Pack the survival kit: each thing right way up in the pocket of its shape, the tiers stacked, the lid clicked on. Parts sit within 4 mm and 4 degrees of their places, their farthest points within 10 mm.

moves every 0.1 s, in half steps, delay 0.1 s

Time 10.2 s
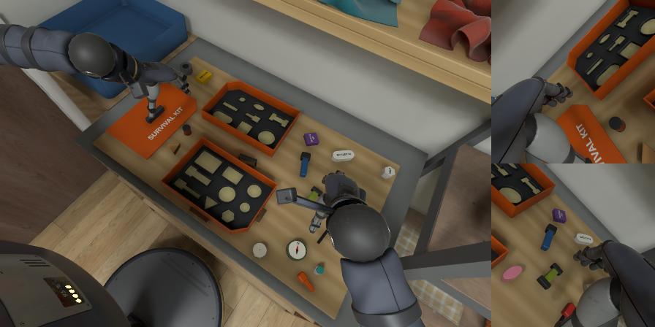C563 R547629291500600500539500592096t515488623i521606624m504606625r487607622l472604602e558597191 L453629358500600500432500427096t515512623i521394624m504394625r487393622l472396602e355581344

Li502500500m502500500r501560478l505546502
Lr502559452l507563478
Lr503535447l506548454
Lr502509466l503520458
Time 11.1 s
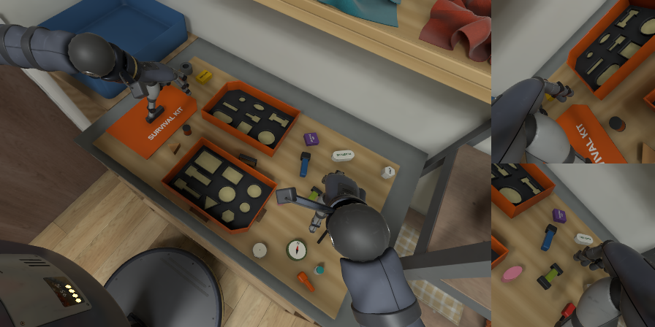C563 R547629291500600500539500592096t515488623i521606624m504606625r487607622l472604602e558597191 L453629358500600500432500426096t515512623i523394624m506394625r490460566l478460561e355581344

Ri502500500m502500500r501440477l505454502 Ll501501499
Rr502441452l507437478
Rr505465447l506452454
Rr502492467l504480457
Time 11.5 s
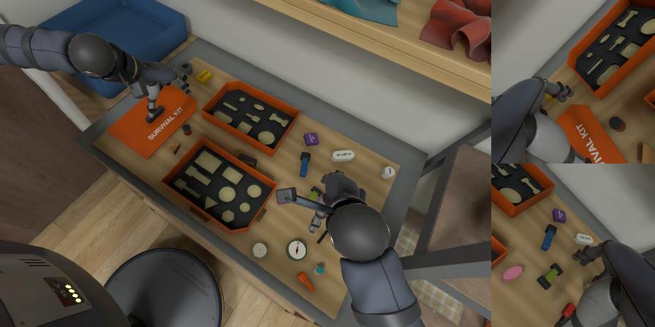C563 R547629291500600500539500592096t515488623i523605624m506606625r490542588l476547595e558597191 L453629358500600500432500427096t515512623i523394624m506394625r490460566l479461560e355581344

hold
Rr500500497l501500496
Rl501500498 L501506496t500494501i501510501m500507500
L501518486500504500500t500488501i501515501m500512500
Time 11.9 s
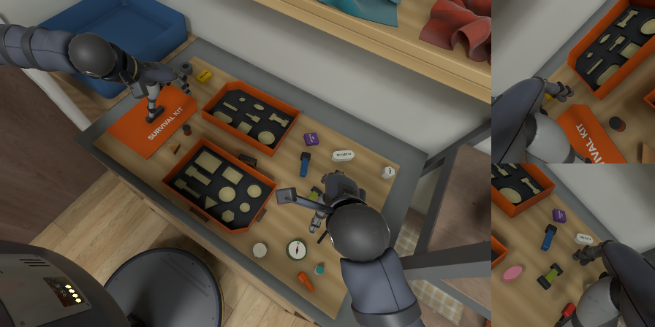C563 R547629291500600500539500592096t515488623i523606624m506606625r490540567l479538562e558597191 L453629358500600500432500426096t515512623i523395624m506394625r490460566l479461560e355581344

Rl500501498 L500534470500508500500t500488501i500514500m500512500
L500548453500510500500t500487500i500511500m500512500
L502550437500514500500t500488500i500512500m500512500
L503540428500516500500t500487500i500513500m500512500
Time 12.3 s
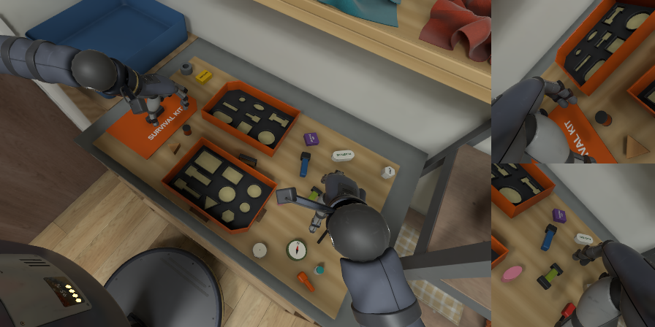C563 R547629291500600500539500592096t515488623i523606624m506606625r490540566l479539560e558597191 L453638349500600500428500431071t515497624i524413625m506409625r490460566l479461560e355586344

L502532437500514500500t500487500i500511500m500512500
L500532466500508500500t500490500i500505500m500510500
L500528490t500497500i500503500m500505500
L498516499t500498500i500501500m500503500
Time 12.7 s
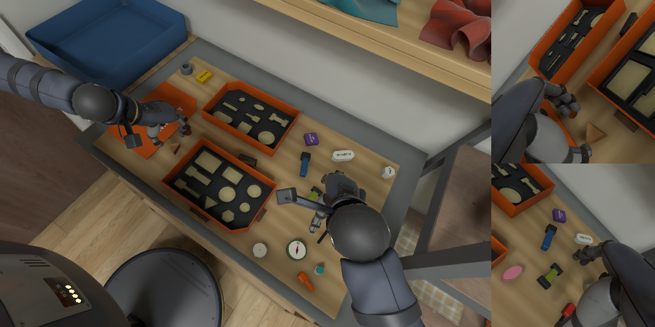C563 R547629291500600500539500592096t515488623i523606624m506606625r490540566l479539560e558597191 L453645339500600500422500437044t515483624i524425625m506424625r490460566l479461560e356590343

L500504500t500498500i500503500m500502500r500500499
Lt500499500i500501500m500501500r500499500
Lt500496500i500502500m500502500
Lt500499500i500499500m501500500
hold
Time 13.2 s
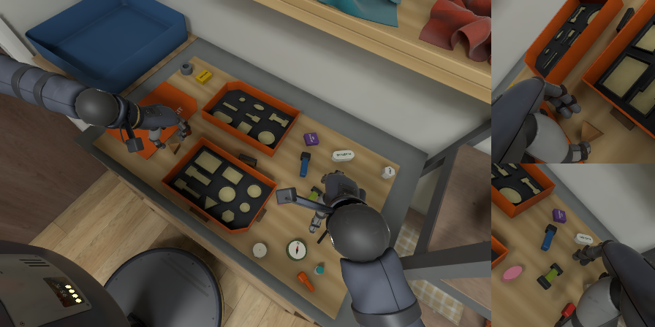C563 R547629291500600500539500592096t515488623i523606624m506606625r490540566l479539560e558597191 L453646339500600500422500437038t515480624i524427625m506426625r490459566l479461560e356590343

Lt500501500m500499500
L502500501i500499500
hold
hold
L498514499
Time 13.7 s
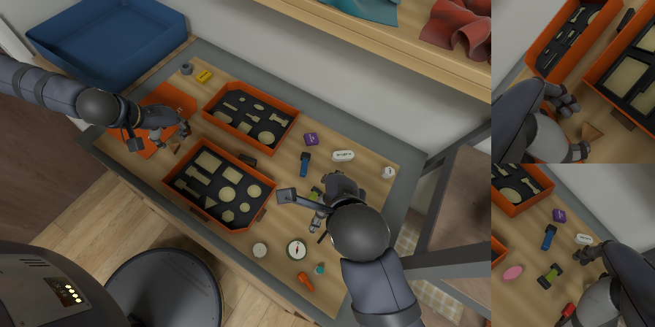C563 R547629291500600500539500592096t515488623i523606624m506606625r490540566l479539560e558597191 L454646339500600500422500437040t515481624i524426625m506425625r490459566l479461560e356590343

L498528499e500504500
L498532499
L500528500
L500518500
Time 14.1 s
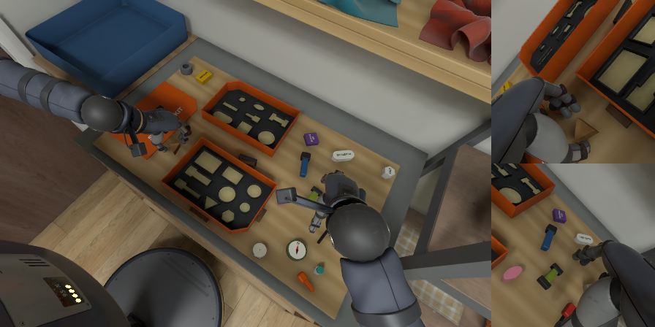C563 R547629291500600500539500592096t515488623i523606624m506606625r490540566l479539560e558597191 L454653339500600500422500437040t515481624i524426625m506425625r490459566l479461560e356592343

hold
hold
hold
R512516501500508500500t500508501i501489501m500492500 Lt500495500i500505500m500505500
R525532503500518500500t500512501i501485501m500488500 L500502500
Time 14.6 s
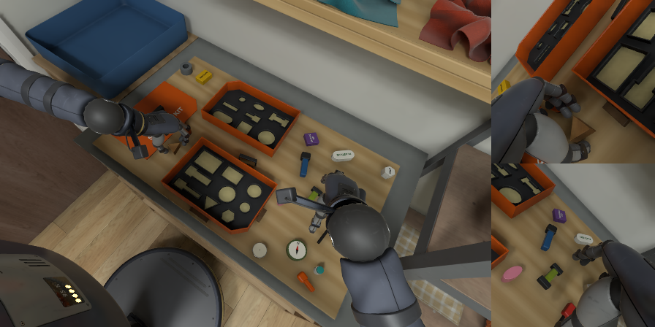C563 R547629291500600500539500592096t515488623i523605624m506606625r490540566l479539560e557597191 L454653339500600500422500437040t515481624i524426625m506425625r490459566l479461560e356592343

R538544506500528500500t500512501i500486500m500488500 Lt500495500i500505500m500505500
R548548506500534500500t500512500i500489500m500488500 L500502500t500496500i500505500m500505500
R551540505500536500500t500513500i500488500m500488500 Lt500496500i500505500m500505500
R551528505501536498500t500513500i500487500m500488500 Lt500496500i500505500m500505500
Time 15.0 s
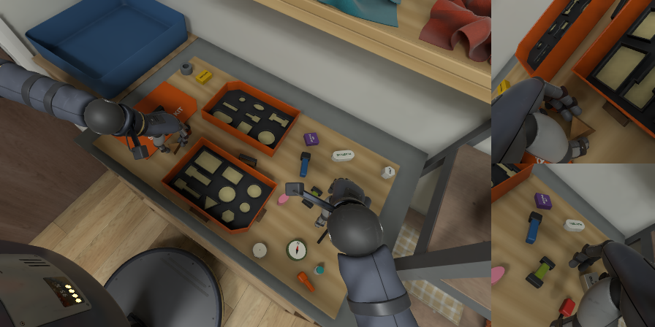C563 R556639292499600500559501581070t515503624i524587625m506590625r490540566l479539560e556601193 L454654339500600500422500437027t515475624i524432625m506432625r490459566l479461560e356593343

R551520505501538498500t500512500i500488500m500488500 Lt500496500i500505500m500505500
R550514507500538500500t500511500i500488500m501488500 Lt500495500i500505500m500505500
R550506507498536499500t500510500i500488500m501488500 Lt499500500i500506500m500505500
R551502505498536499500t500509500i500488500m500488500 Lt500501500i500500499m500506500
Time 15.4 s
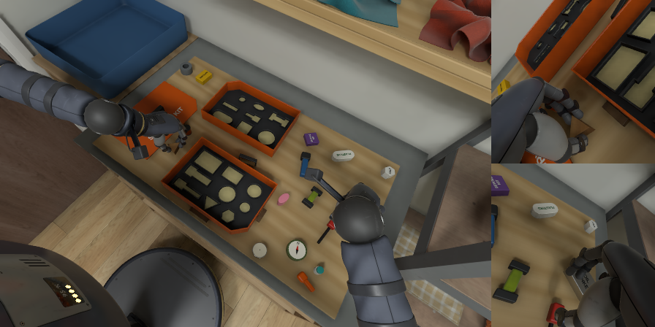C563 R567643293499600500579500561040t515518624i524571625m506575625r490540566l479539560e556605199 L454654339500600500422500437019t515471625i524437626m506437626r490459566l479461560e356593343

R551500505500536500500t500509500i500495500m500488500 Li500499499m500506499
R550500507501538498500t500510500i500495500m500494500 Lm500507499
R550502507501538498500t500504500m500495500 Lm500506499
R548504506500536500500t500504500 Lt500497499i499499500m500501499
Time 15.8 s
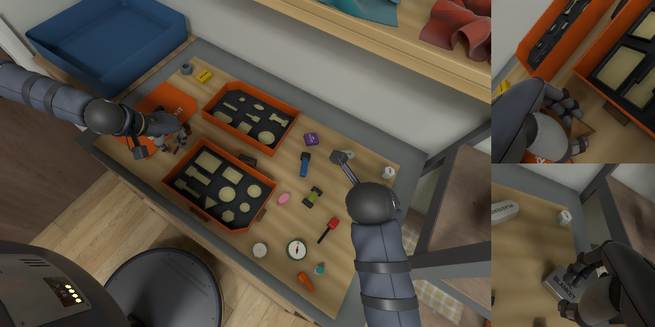C563 R579644295500600500593500536018t515529625i524562626m507563626r490540566l479539560e555607206 L453654339500600500422500437019t515474625i524437625m506443626r490459566l479461560e356593343

R541512505498528499500t500502499i500498499m500498499l500500499 L500496500t500492499i499502500m500501499r500500499
R529516504500520497500t500507498i499497499m500496498r500500498l500500498 L500490500t500489497i499503499m500502498r500500497l500500497
R514510501501512498500t500502500i500501500m500499500r500501500l500500499 L500476500t500491498m500504498l501500497
R503502500500504500500m500501501 L500460497t499493498i499504499r500500497
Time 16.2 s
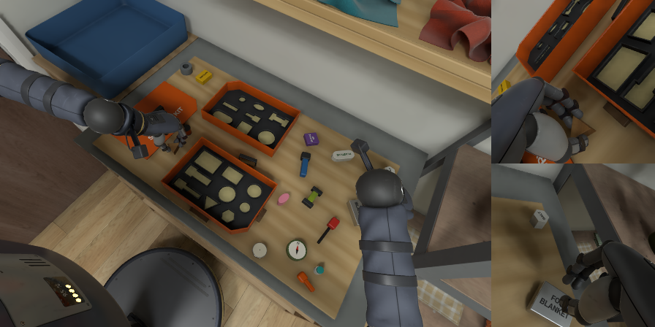C563 R587646296500600500599500517010t515534623i523559625m506560624r490540565l479539559e555609211 L454652339500600500422500437017t516471624i524436625m506442626r490459564l479461558e356592343

Rm500502501r500500501l500500501 L504440491500504500500t499495499r500500497l501499497
R500500500 L513430482500510500500
L528446461499520502500r500499497
L542470444499528502500i500503499m500503499l500499499
